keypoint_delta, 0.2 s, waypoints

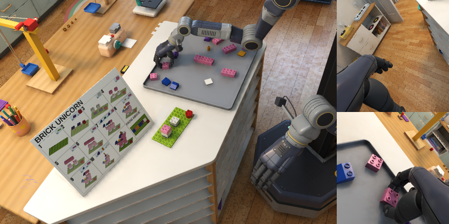R -165 1117 1195, 0 100 0, -100 0 4, 32, tips 15 25 124, 24 72 125, 6 72 125, -10 40 65, -21 39 59. L 180 903 475, 0 100 0, 87 0 50, 96, tips 15 12 123, 21 -106 124, 4 -106 125, -13 -107 122, -28 -104 102. Base. Camera 1139, -11 78 62, 99 14 0

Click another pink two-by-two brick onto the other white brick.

R500500500504499500495499500t500497501i500498501m500498501r500500501l500500501 L500500500500500500500500500 B500500500
